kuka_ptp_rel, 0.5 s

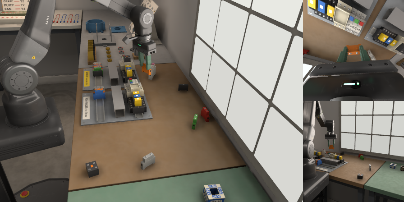R joints -12 37 84 0 55 -3, 584 49 1000, 8 2 -100, -26 96 0, 37. Torso joints 493. Base. Camera 135 -936 1494, 37 76 -54, 90 -43 3

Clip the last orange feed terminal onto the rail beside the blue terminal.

PTP_REL {A1 -1.66, A2 -11.92, A3 18.00, A4 2.96, A5 -5.08, A6 -30.80}
GRIP(27.0)
